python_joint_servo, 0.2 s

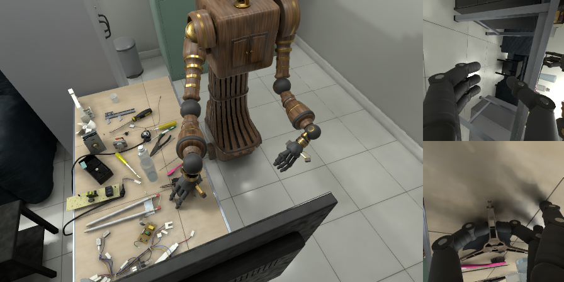R joints 48 21 56 5 -108 52, 645 -480 746, -9 -15 -98, 40 -91 10, 6, tips 0 -14 128, 23 80 144, 0 9 130, -23 78 145. L joints 19 -7 72 53 -76 96, 609 -15 653, 22 -84 -49, 5 -49 87, 43, tips 0 31 145, 23 -30 146, 0 -30 146, -23 -29 146. Torso joints 601. Camera 1172 -513 1731, -60 17 -78, 33 94 -4
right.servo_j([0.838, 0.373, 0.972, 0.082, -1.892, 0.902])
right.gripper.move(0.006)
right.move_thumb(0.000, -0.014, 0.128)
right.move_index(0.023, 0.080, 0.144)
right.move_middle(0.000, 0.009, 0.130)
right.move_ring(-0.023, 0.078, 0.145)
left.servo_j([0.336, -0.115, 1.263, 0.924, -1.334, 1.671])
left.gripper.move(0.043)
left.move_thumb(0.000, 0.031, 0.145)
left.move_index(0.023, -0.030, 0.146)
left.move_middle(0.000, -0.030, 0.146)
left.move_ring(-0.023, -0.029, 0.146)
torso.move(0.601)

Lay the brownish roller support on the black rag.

right.servo_j([0.848, 0.374, 0.936, 0.088, -1.881, 0.895])
right.gripper.move(0.007)
right.move_thumb(0.000, -0.016, 0.128)
right.move_index(0.023, 0.077, 0.145)
right.move_middle(0.000, 0.011, 0.130)
left.servo_j([0.339, -0.116, 1.259, 0.922, -1.333, 1.671])
left.gripper.move(0.044)
left.move_index(0.023, -0.029, 0.146)
left.move_ring(-0.023, -0.030, 0.146)
